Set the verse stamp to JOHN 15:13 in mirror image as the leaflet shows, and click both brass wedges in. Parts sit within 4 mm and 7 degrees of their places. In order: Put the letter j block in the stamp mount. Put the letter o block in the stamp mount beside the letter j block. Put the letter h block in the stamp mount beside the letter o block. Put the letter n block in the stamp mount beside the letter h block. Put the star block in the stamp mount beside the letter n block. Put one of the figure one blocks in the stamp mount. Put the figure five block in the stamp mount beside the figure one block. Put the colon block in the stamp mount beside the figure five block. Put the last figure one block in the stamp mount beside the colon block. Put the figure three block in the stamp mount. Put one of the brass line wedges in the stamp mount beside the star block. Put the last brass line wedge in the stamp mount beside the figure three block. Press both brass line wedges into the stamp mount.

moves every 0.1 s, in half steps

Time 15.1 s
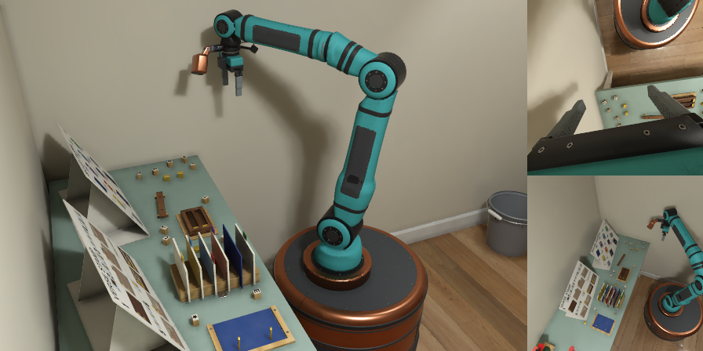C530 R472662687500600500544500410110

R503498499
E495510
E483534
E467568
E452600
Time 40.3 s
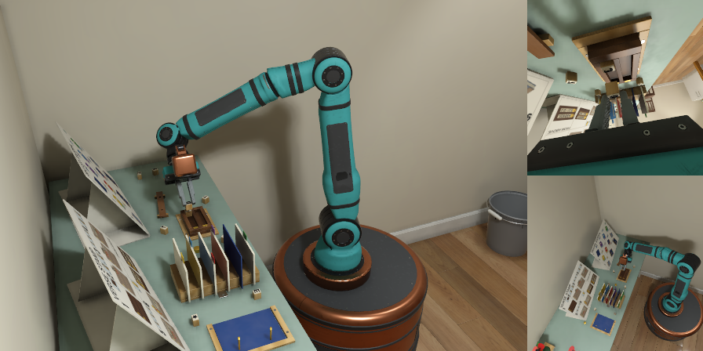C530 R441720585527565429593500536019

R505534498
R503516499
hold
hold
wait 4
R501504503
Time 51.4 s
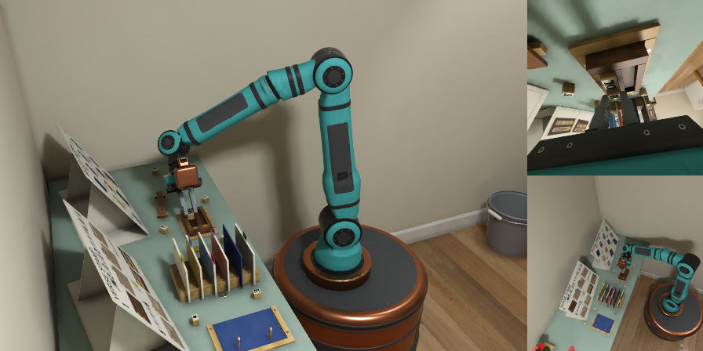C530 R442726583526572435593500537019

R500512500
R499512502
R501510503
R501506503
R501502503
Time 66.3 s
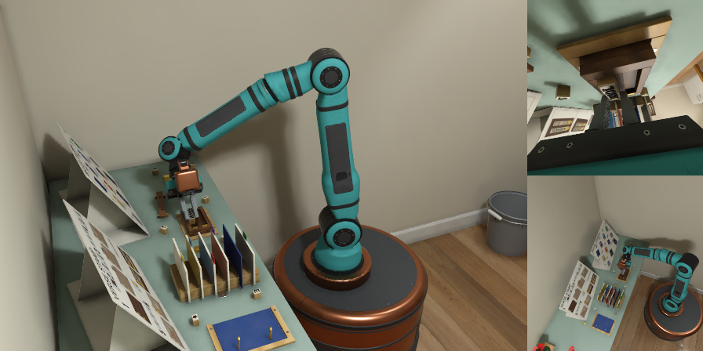C530 R443729580527567431593500536019

R500498500500500500510
R500498500500500500507
hold
hold
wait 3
R503488499
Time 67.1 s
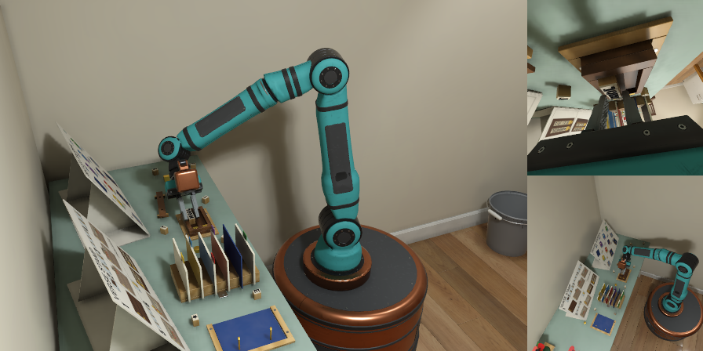C530 R443729580527567431593500536026

R503474499
R503442499
R503412497501504503512
R504374484504514501500
R508350469506526502500
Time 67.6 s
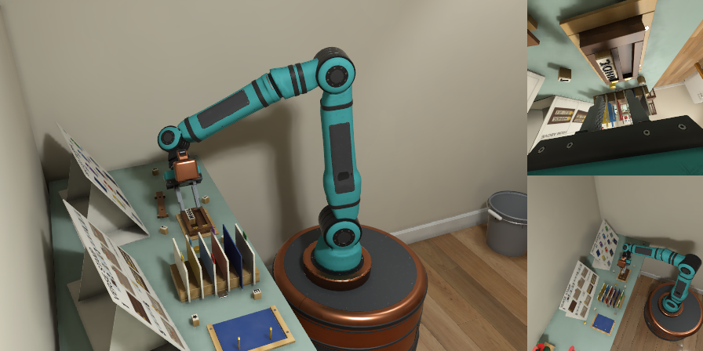C530 R443717579525568431594500534038

R511342440509544503500
R515350412513560504500
R519376385516572502500
R520398367516576501500
R521426359514576499500
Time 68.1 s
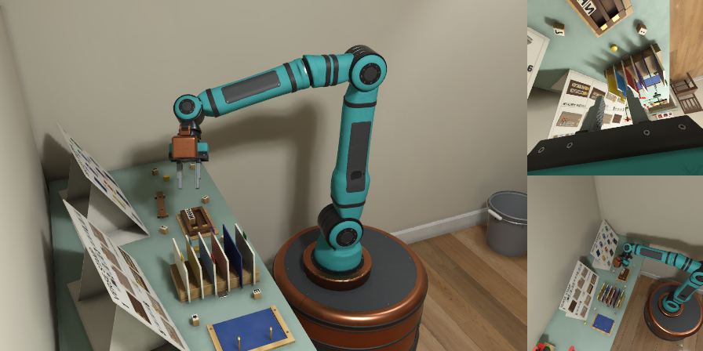C530 R446690562498575434600499496038

R520446357512572499500
R521462359512568498500
R520476359512566497500
R521486357511564496500
R521498356511564495500
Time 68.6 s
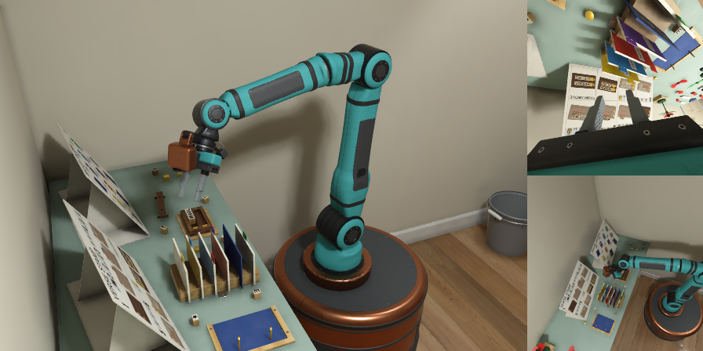C530 R449682534472582450587499450038

R521508353510564494500
R521520353509566491500
R522534350508570491500
R523552351508574489500
R521574353507580485500
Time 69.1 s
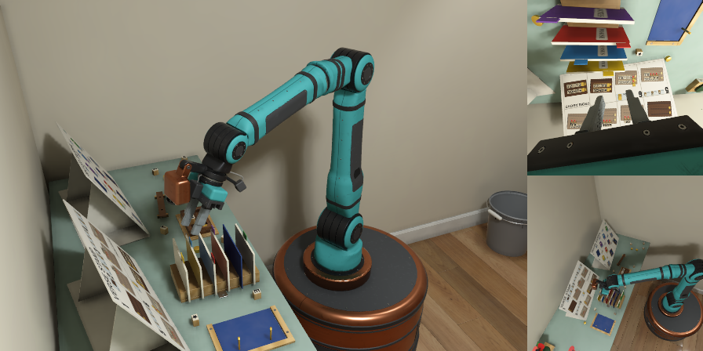C530 R453687504459587474555500416038

R519598364505580484500
R517624386504576484500
R514646414503564486500
R510660443502548490500
R505656466501532494500
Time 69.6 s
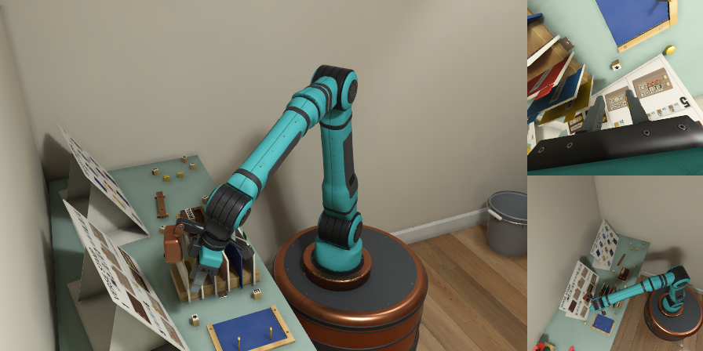C530 R456712482461592497508500400038

R503632486
R502600496498508498500
R502564502
R502538502
hold
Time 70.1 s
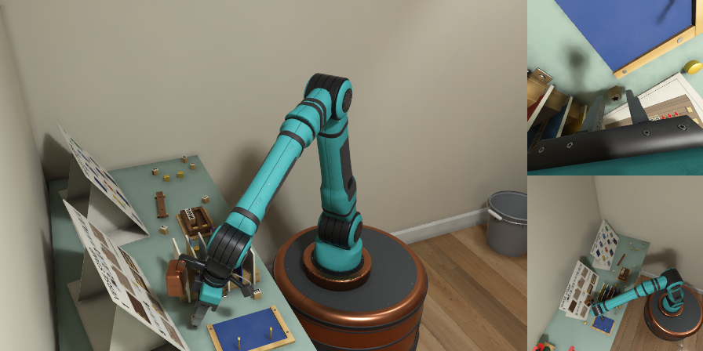C530 R457733480462593500501500400038

hold
hold
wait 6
R500496504
hold
hold
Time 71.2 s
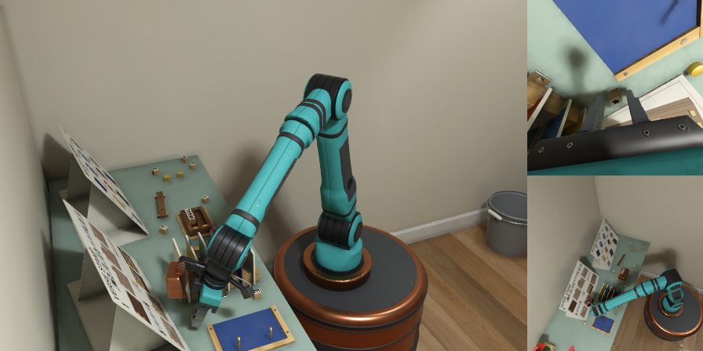C530 R457734480462593500501500400038

hold
R502496502500502500500
R502496502500502500462
hold
hold
hold
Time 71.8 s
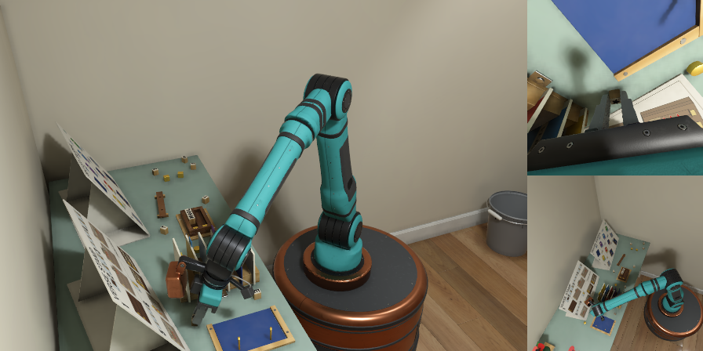C530 R457734480462593500500500400019

hold
hold
R500482502
R500462502
R500424504500502500500
R500390508500506500500
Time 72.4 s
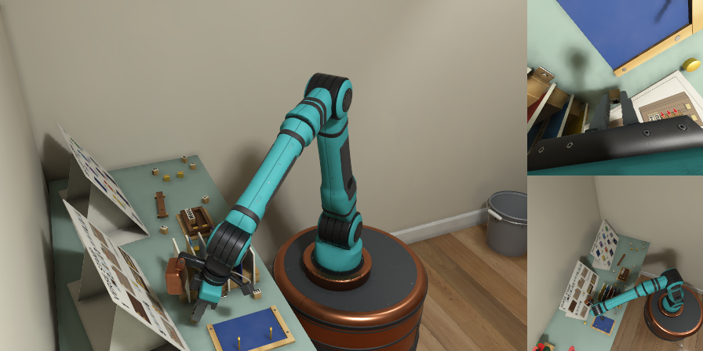C530 R457729480462593500500500400019

R500358520500512500500
R498342534500518500500
R496340556500528500500
R490348577500536500500
R487366602500544500500
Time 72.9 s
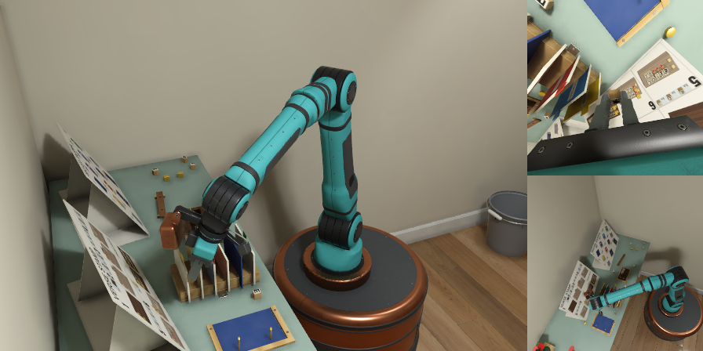C530 R456700487463593505486500401019

R486384623500548500500
R483408644502550500500
R482428657502550499500
R481450666502550499500
R480466670502548499500
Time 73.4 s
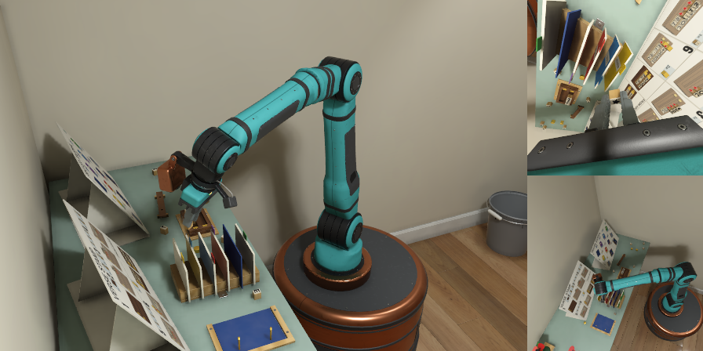C530 R452682514467593517454500411019

R482484672503548501500
R481500673503548501500
R481518672501550502500
R480536670500550500500
R481558662500550500500
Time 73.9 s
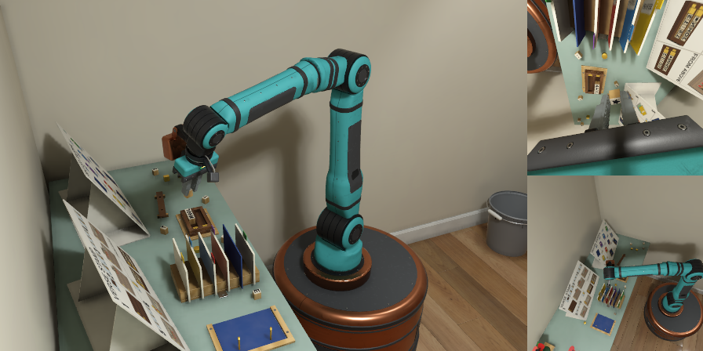C530 R448682548474593527427499432019

R484578652503550500500
R486606631503548500500
R487628608503544500500
R493646577502534501500
R495650552502524501500
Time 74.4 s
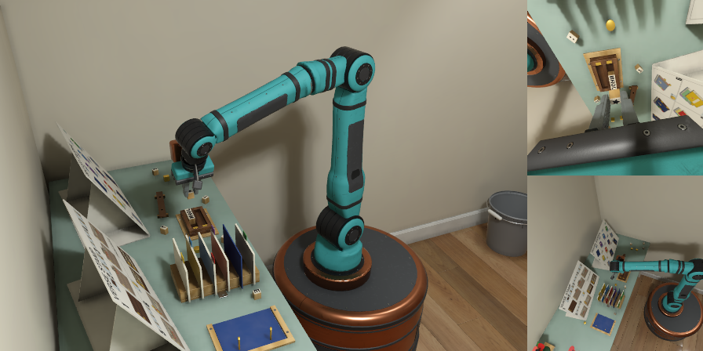C530 R445703573485593534409500458019

R500630529
R501602513500506500500
R502568505
R502542501
R502520501
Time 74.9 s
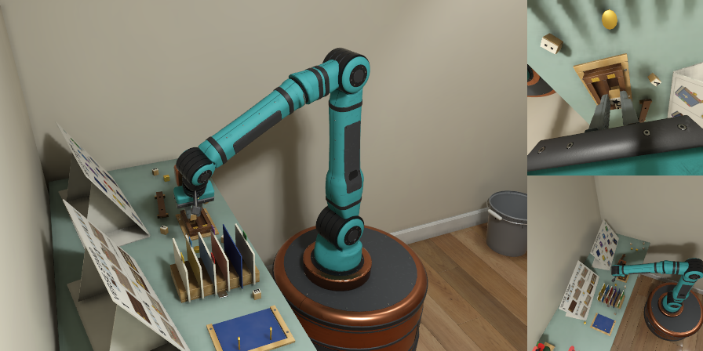C530 R445723577486593535407500463019

hold
hold
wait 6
R502500501
hold
hold
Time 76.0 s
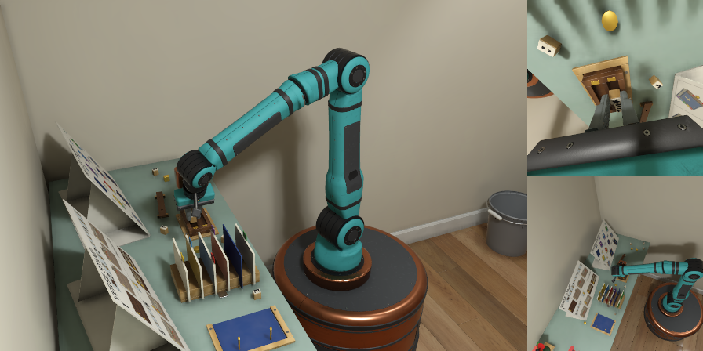C530 R445725577486593535407500463019

R501504503498498499500
R501508503498496499500
R501512503
R501512503
R499508502
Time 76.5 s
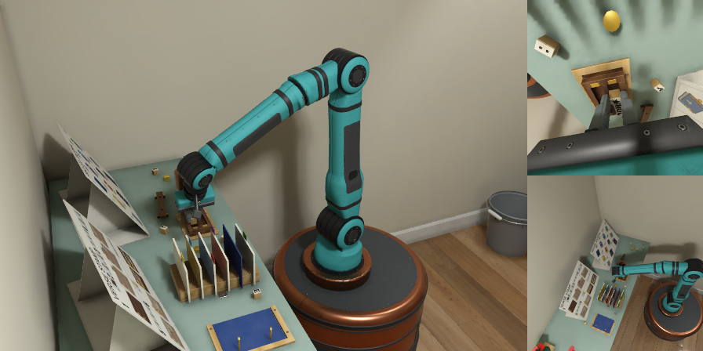C530 R445727577486593534408500461019

R499506502
R499508502
R499510502
R500512504
R500510504
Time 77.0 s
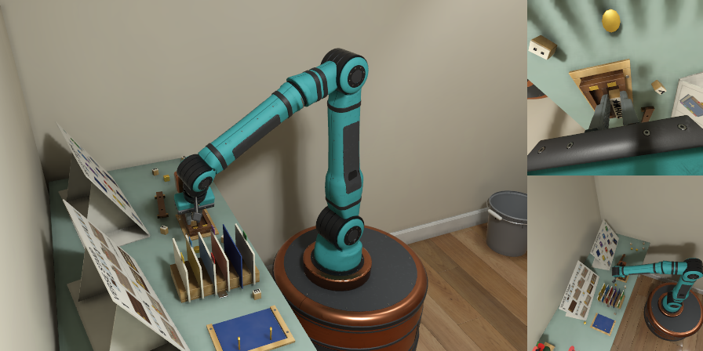C530 R444729577486593534408500461019

hold
hold
R501500503
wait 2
R501500503500500500510
R501500503500500500507
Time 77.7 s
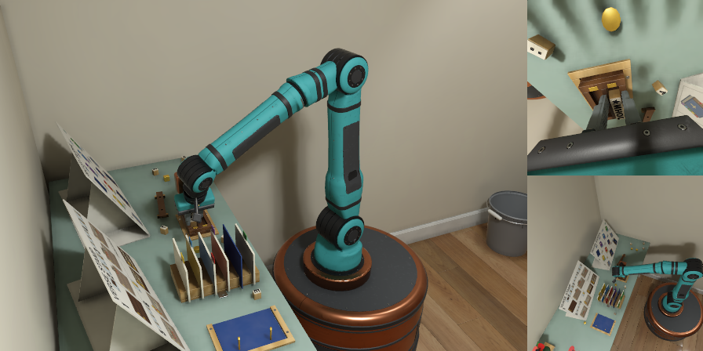C530 R444730578486593534408500461028

hold
hold
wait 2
R500486500
R502474501
R501446509
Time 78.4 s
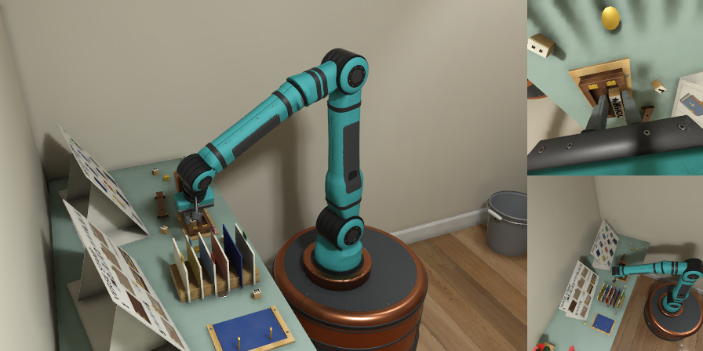C530 R444728578486593534408500461026

R499424528504502502508
R493424573509506504500
R489440621515508506500
R485466656519510508500
R482482673522512509500
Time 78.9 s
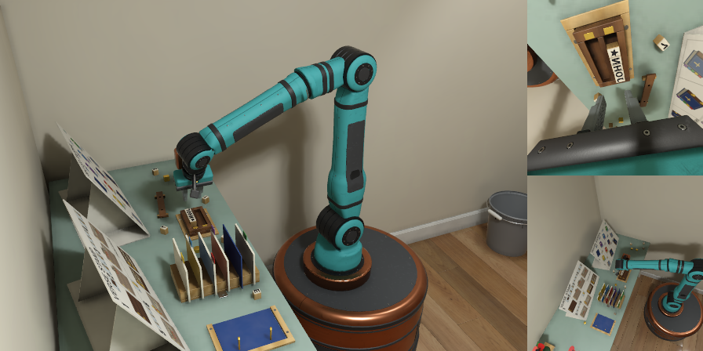C530 R442716596485590541406500465034

R482492679524512509500
R482498681524512509500
R483500682525512508500
R484500682523512507500
R483502681525514508500
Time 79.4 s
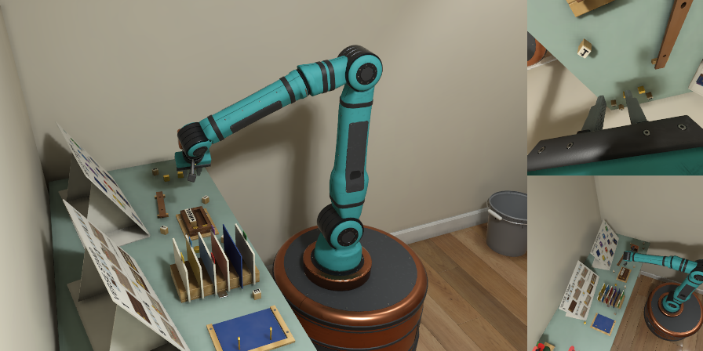C530 R438716632485582555404500473034

R482502680526512505500
R481506681526514505500
R482512679525512506500
R484530671525512506500
R485552652524510505500
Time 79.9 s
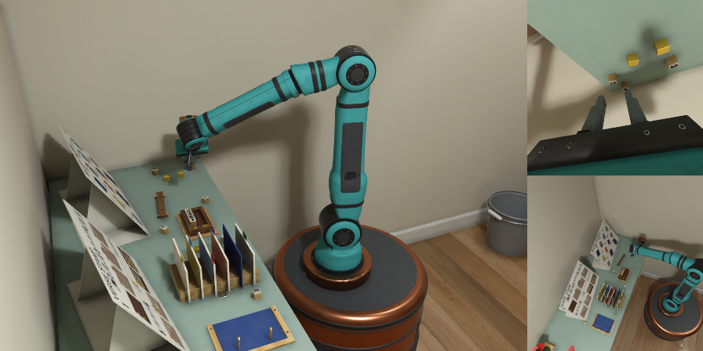C530 R434719668487571569402500482034

R490570606
R496574560510504502500
R500562522
R503544505
hold
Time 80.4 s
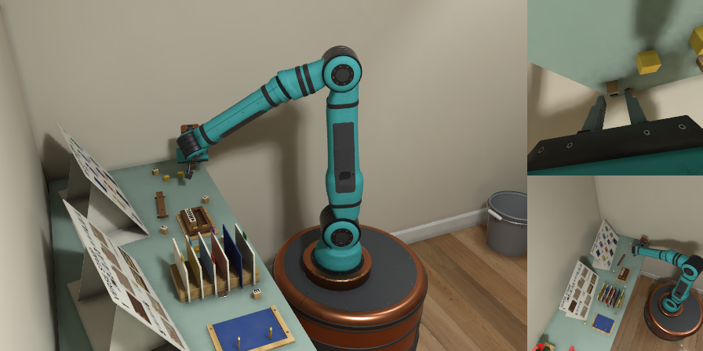C530 R433732678489567573401500485034

R502510498
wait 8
R502496498
hold
hold
R502496500500504500500
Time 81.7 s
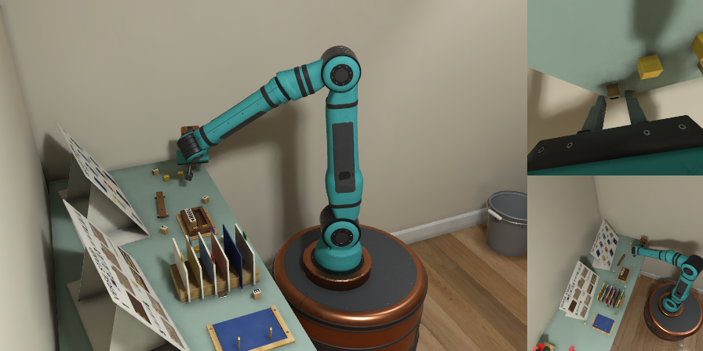C530 R433733678489567573401500485034

R502496502500508500466
hold
hold
hold
hold
hold
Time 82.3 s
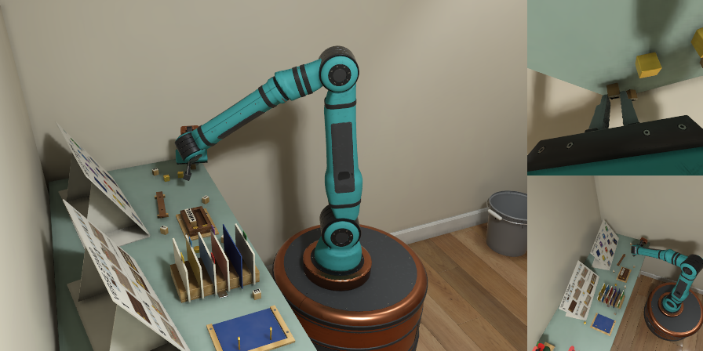C530 R433732678491567574401500488019

R502484498
R503466494
R507436479500498500500
R510414453500496500500
R515414413500492500500
